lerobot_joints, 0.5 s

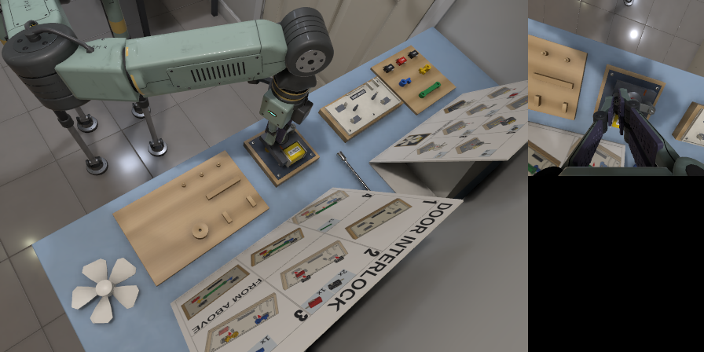R joints 3 104 -82 75 -78 102 -134, 702 346 85, 0 0 -100, -49 87 0, 7. Torso joints 591. Camera 979 96 642, -32 31 -90, 42 89 16
{"j1.pos": 2.9, "j2.pos": 104.1, "j3.pos": -81.6, "j4.pos": 75.4, "j5.pos": -78.3, "j6.pos": 101.6, "j7.pos": -134.4, "grip.pos": 5, "t1.pos": 590.9}

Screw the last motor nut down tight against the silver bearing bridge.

{"j1.pos": 3.2, "j2.pos": 105.6, "j3.pos": -83.5, "j4.pos": 75.7, "j5.pos": -76.4, "j6.pos": 100.1, "j7.pos": -100.7, "grip.pos": 0, "t1.pos": 590.9}
